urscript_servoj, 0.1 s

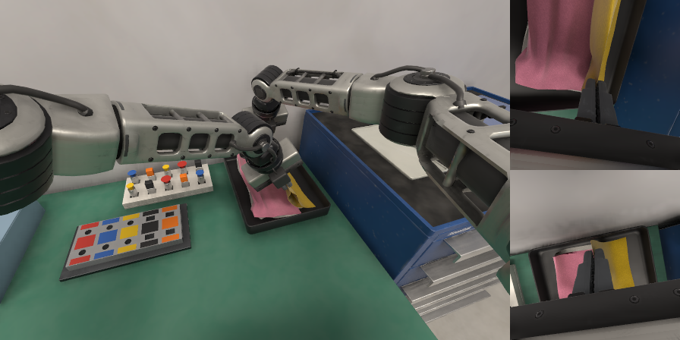R joints 88 27 -99 53 77 -63 -146, 673 -252 93, 41 -9 -91, -5 -100 8, 2. L joints 98 -17 -118 60 -70 37 74, 473 -234 89, 20 -49 -85, -5 -87 49, 2. Torso joints 403. Base. Head -20 40. Camera 120 -29 466, 72 -26 -64, -34 -94 0
servoj([1.5389, 0.4735, -1.7243, 0.9335, 1.3484, -1.0932, -2.5542]) # right
rq_move(250) # right
servoj([1.7072, -0.3001, -2.0562, 1.0550, -1.2276, 0.6425, 1.2849]) # left
rq_move(250) # left
set_torso([0.403])
set_base([0.000, 0.000, 0.0000])
set_head([-0.3501, 0.6976])

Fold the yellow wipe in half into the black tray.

servoj([1.5406, 0.4298, -1.7818, 0.9146, 1.3544, -1.0673, -2.5171]) # right
rq_move(243) # right
servoj([1.7040, -0.2865, -2.0750, 1.0790, -1.2464, 0.6449, 1.2984]) # left
rq_move(243) # left
set_torso([0.404])
set_base([0.000, 0.000, -0.0003])
